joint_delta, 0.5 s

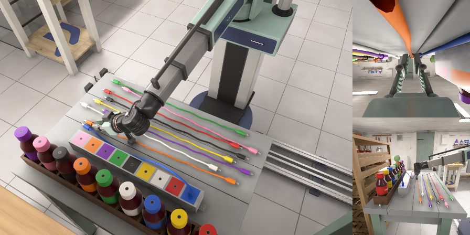R joints 7 75 134 106 -57 -74 -82, 727 -268 822, 3 -82 -57, 100 4 0, 14. Torso joints 649. Base. Camera 1108 287 1666, -52 -29 -80, -48 88 -1

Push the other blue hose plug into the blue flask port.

R500498500500500501502492 B500500500
